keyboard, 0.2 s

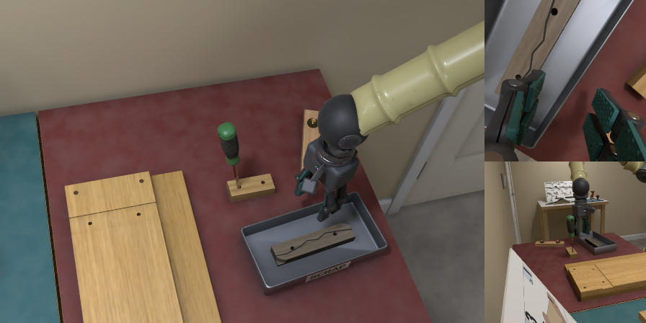R 226 1021 633, 0 100 0, -61 -1 80, 54. Base. Camera 1099, 7 82 57, 100 -8 0

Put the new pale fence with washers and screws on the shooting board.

> d1 f1 w34 q8
